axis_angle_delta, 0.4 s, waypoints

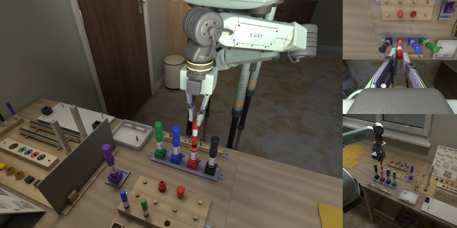R 608 150 985, 1 1 -100, 21 -98 0, 13. Base. Camera 1020 357 1355, -64 -46 -62, -57 82 -2

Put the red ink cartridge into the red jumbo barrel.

position: -0.6 -0.3 -0.7; rotation: -0.62 0.78 0.08 0.7; gripper: 0.0
base: 0.0 0.0 0.0
